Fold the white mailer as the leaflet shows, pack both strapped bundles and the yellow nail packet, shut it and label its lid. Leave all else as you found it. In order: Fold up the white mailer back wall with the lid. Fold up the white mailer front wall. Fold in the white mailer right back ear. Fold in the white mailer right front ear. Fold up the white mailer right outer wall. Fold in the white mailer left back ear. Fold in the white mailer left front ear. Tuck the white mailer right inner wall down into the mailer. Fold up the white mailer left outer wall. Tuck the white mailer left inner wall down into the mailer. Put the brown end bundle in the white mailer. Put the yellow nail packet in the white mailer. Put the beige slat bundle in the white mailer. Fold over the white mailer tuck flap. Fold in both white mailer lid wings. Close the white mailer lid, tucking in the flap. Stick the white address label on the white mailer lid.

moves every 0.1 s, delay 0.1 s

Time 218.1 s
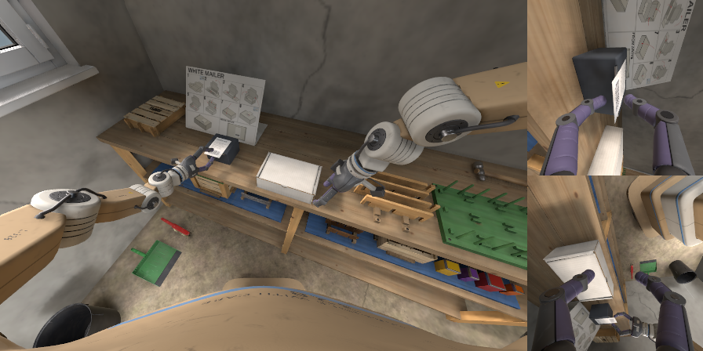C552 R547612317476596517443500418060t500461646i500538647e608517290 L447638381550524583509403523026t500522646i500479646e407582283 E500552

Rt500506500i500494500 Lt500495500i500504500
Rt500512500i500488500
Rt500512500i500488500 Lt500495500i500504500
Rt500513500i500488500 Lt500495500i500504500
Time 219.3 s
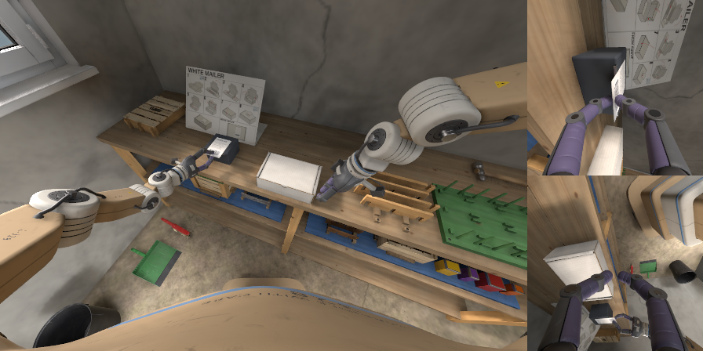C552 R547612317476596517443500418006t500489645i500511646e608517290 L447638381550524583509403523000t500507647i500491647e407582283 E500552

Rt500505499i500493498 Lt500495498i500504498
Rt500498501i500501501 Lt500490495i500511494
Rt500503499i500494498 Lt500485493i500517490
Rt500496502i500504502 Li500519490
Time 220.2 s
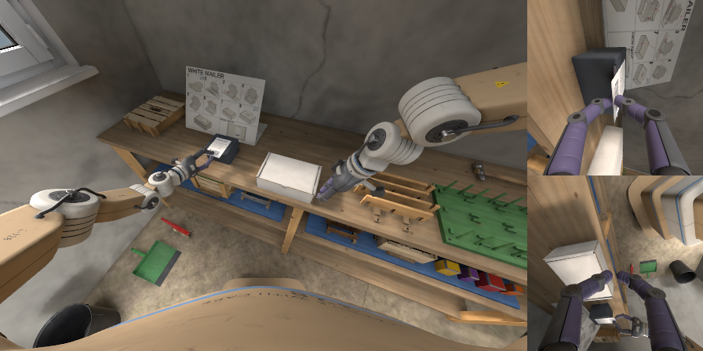C552 R547612317476596517443500418006t500488646i500510646e608517290 L447638381550524583509403522000t500506646i500494646e407582283 E500552

hold
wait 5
L500497497
L499497496
L498496494
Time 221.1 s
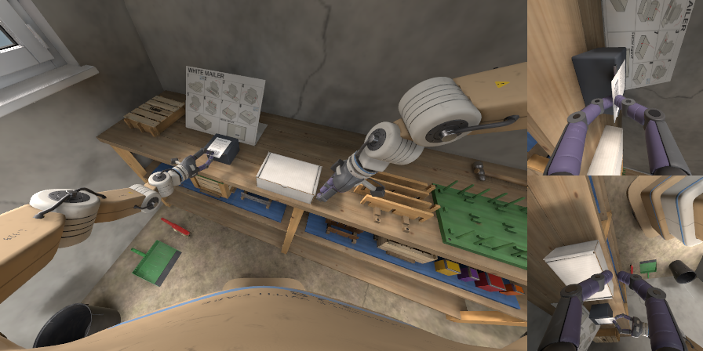C552 R547612317476596517443500418006t500488646i500511646e608517290 L447638381550524583509403522000t500506646i500494646e406582283 E500552

L497494491
L496493488
L494490487
L494489487
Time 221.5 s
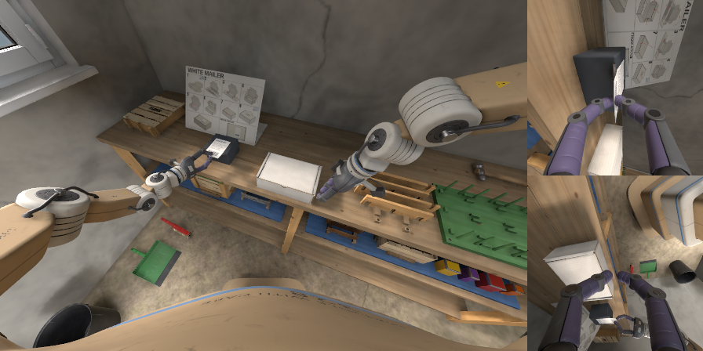C552 R547612317476596517443500418006t500488646i500511646e608517290 L446637378550524583509403523000t500506646i500494645e402579282 E500552

L494486486
L493481483
L491477480
L490472479
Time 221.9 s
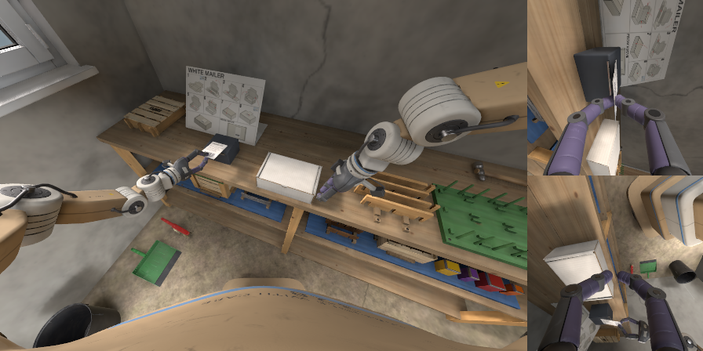C552 R547612317476596517443500418006t500488646i500511646e608517290 L443631372550524583509403523000t500506646i500494645e390571279 E500552

L490470480e475474491
L492473484e481478493
L494481489
L498490494
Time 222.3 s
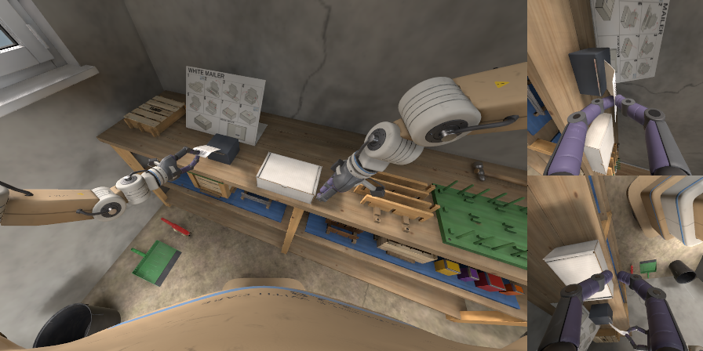C552 R547612317476596517443500418006t500488646i500511646e609517291 L439621365550524583509403523000t500506646i500494645e382562276 E500552

hold
L501498499
hold
hold
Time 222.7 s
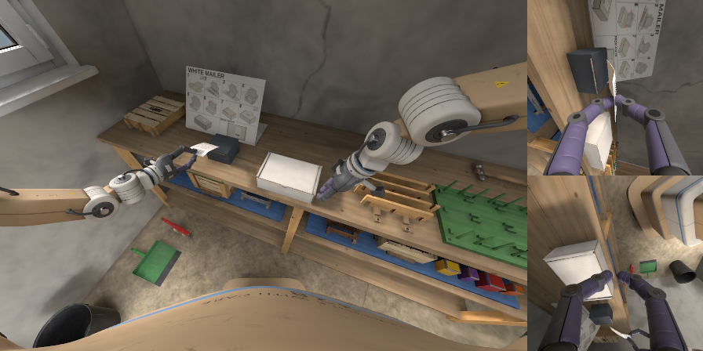C552 R547612317476596517443500418006t500488646i500511646e609517290 L439619364550524583509403523000t500506646i500494645e381562275 E500552

hold
L501499499
R502499498
hold
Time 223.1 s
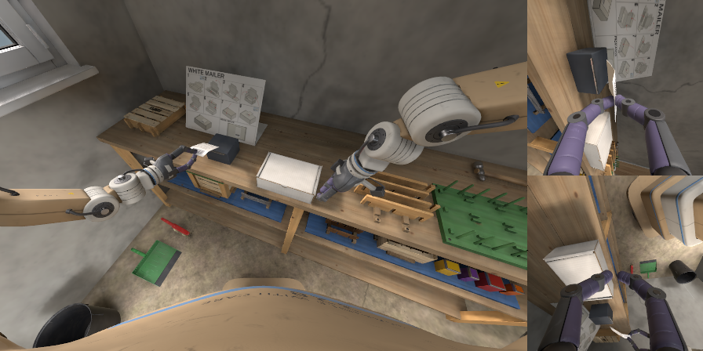C552 R547612317476596517443500418006t500488646i500511646e609517290 L439619364550524583509403523000t500506646i500494645e381562275 E500552

R501499499
hold
hold
R501499501500501501500 L507497497500499499500t500487494i500516492
R501499504499503502500 L516496495500498499500
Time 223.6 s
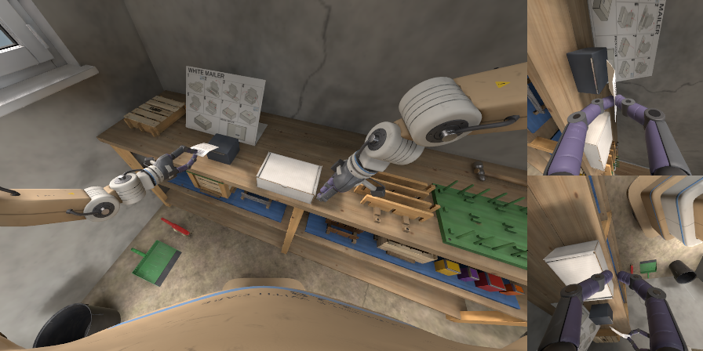C552 R547612317476596517443500418006t500488646i500511646e609517290 L439620364550524583509403523000t500506646i500494645e381562275 E500552

R501500509499506503500 L529495491501497499500
R501501513499509505500 L539493488501495498500
R501501515498510506500 L545492485501494498500
R501501517498511507500 L548492484501494498500e523516514
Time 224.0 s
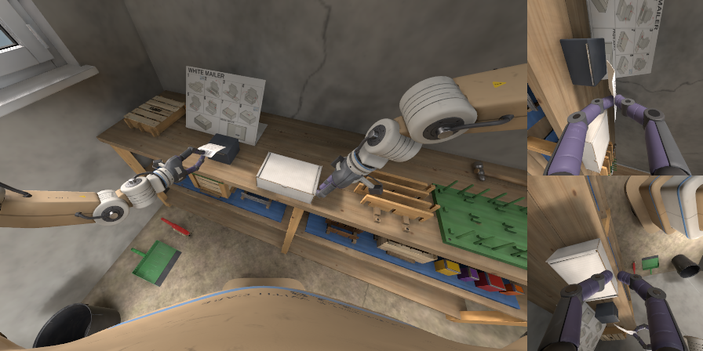C552 R547613321473595517437496423006t500488646i500511646e610519290 L449618362547522585506403522000t500505646i500494646e384564277 E500552

R501501519497512507500 L549493485501495497500e528518515
R501502521497514508500 L550494485502496497500e533522514
R501501525497516509500 L549495486503498498500
R501502527497518510500 L547497486503500499500
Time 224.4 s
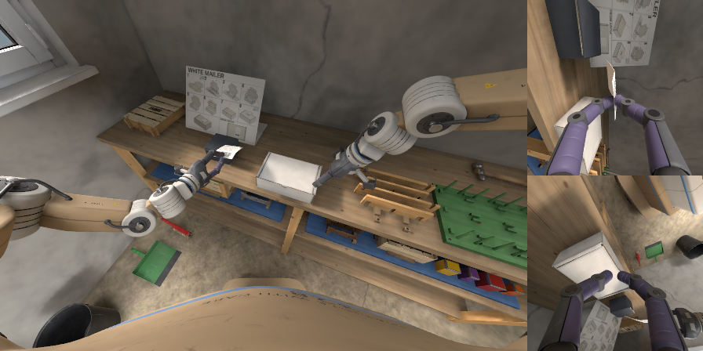C552 R547614330466592519424484437006t500488646i500511646e612524290 L471615355541519589500402521000t500505646i500494646e398574283 E500552

R500502530496520511500 L548500487503502499500
R500503532496521512500 L548502489503503499500
R500502532496521512500 L547503491503504500500e536512506
R500502531496520511500 L546504491502505501500
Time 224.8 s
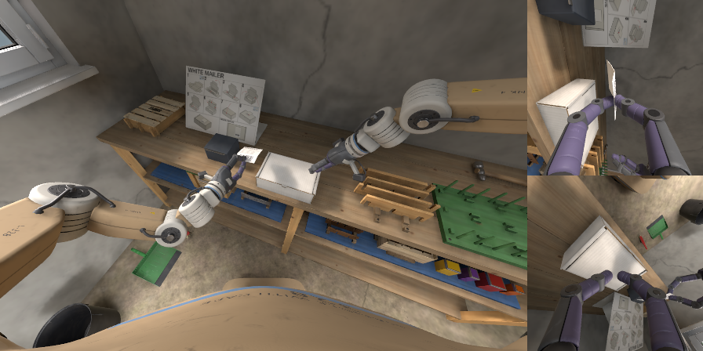C552 R547615344458587524413468462006t500488646i500511646e613531291 L491616351544515589500401517000t500505646i500494646e412582286 E500552

R499501529497518510500 L546505491500505502500
R500502526497517509500 L546505492499504502500
R500501523498516509500 L548504491499503503500
R499502520498514508500e494510506 L548504491498503503500
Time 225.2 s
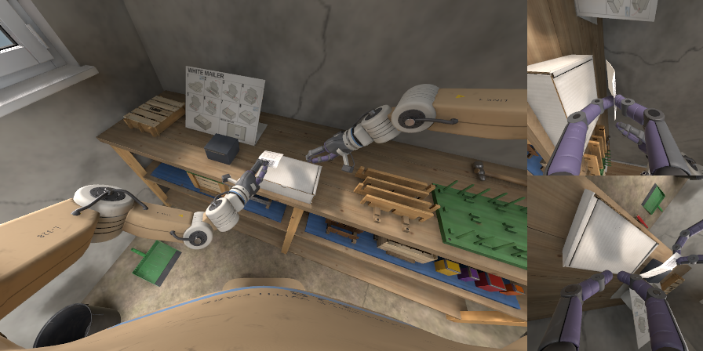C552 R547616356453583531412454487006t500488646i500511646e611537293 L510618348549516586503401517000t500505646i500494646e427586286 E500552

R497503517498512506500 L543505493497502503500
R495505514498509505500 L535508495496501503500
R491509510499506504500 L525512499494501503500
R489514506500504502500 L515514502492501503500
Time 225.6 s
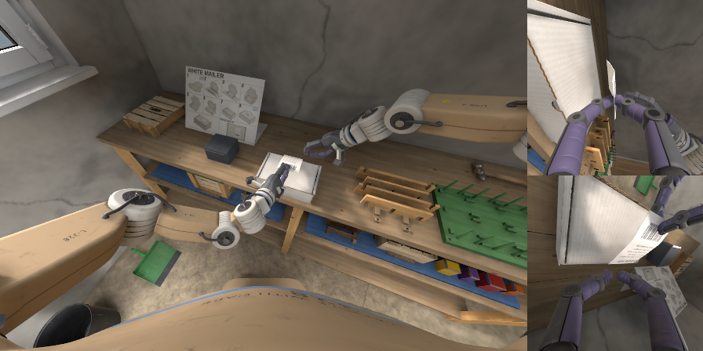C552 R545619363450579535416446502006t500488646i500511646e607541295 L527622346550522584508402521000t500505646i500494646e439587285 E500552

R488515503 L507514504491500503500
R488514500 L502513503491500503500
R490513499 L500510501492500503500
R492512499 L499508500493500503500
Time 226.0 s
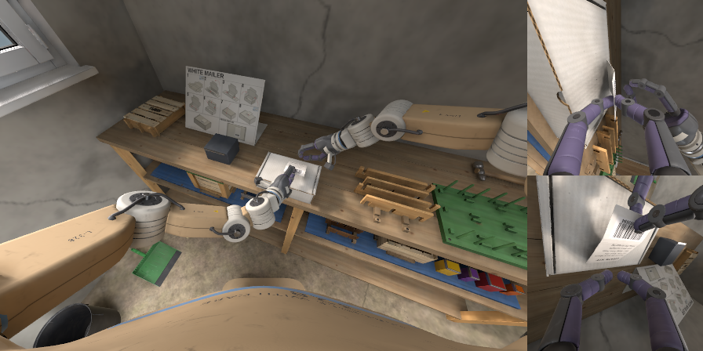C552 R541625365450579536416445504006t500488646i500511646e603546296 L530629347549534580512406532000t500505646i500494646e441587285 E500552

R493512499 L499506499494500502500
R493513499 L498504498495500502500
R494513499
R496512499 L499500499498500501500
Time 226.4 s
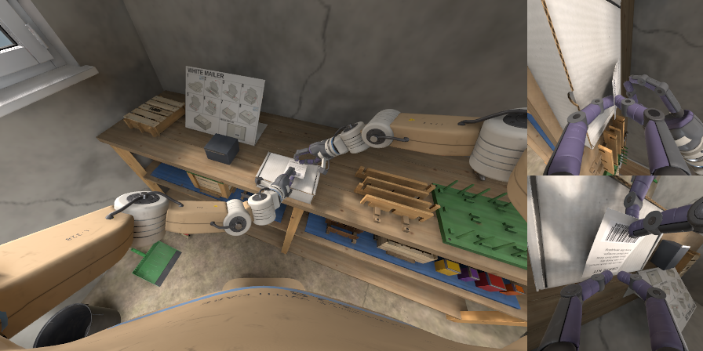C552 R538630365450579537416445504006t500488646i500511646e601549297 L530632347548541578514409539000t500505646i500494646e441587285 E500552

R497511499
R498509499
R499507499
R498505498
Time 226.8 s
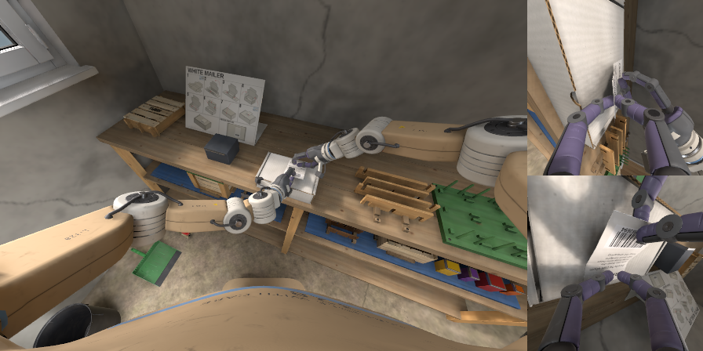C552 R538635365450579537416445504004t500491645i500511646e599552297 L530632347547543577515410541000t500505646i500494646e441587285 E500552

R498504498
Rt500493503
Rt500492504
Rt500490504
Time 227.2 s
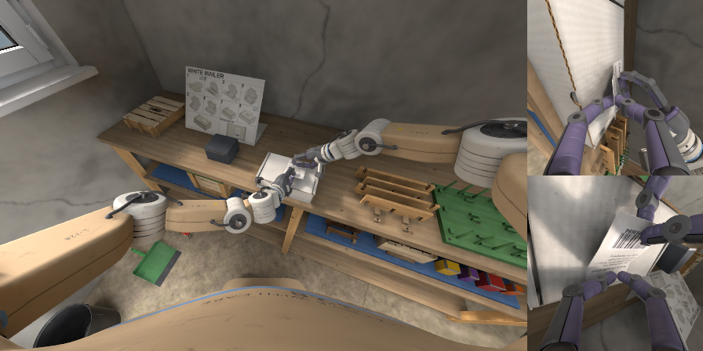C552 R538636366450578537416445504000t500494643i500511646e598553298 L530632348547543577515410541000t500505646i500494646e440587285 E500552

Rt500489505 Lt500490495i500512494
R498502498t500488505 Lt500497498i500504498
Rt500487505 Lt500501500i500499500
Rt500487505 Lt500503500i500497500
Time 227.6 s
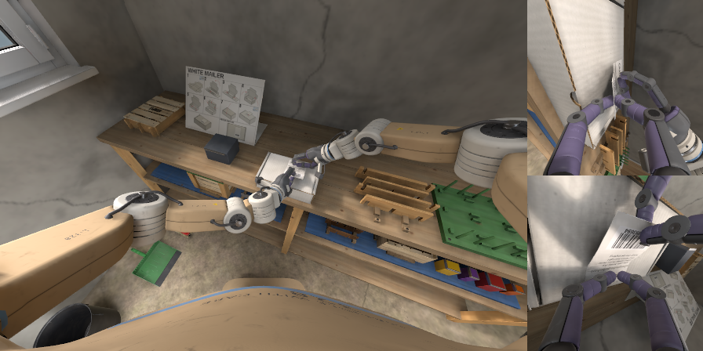C552 R537636366450578537416445504001t500493644i500511646e598553298 L530632348547543577515410541000t500505646i500493646e441587285 E500552

Rt500486505 Lt500505500i500495500
Rt500486505 Lt500514500i500486500
Rt500485506 Li500485500
Rt500484506 Li500486499
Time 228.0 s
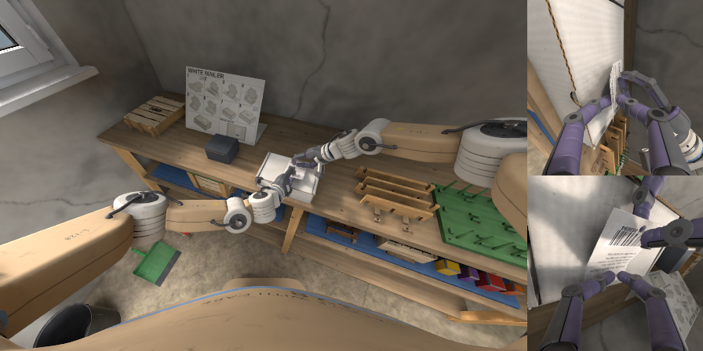C552 R537636366450578537416445504002t500492644i500511646e598553298 L530632348547543577515410541008t500512646i500487646e441587285 E500552

Rt500484506 Li500488500
Rt500484506
R499499499500500500500t500483505 L499499499i500489501
hold
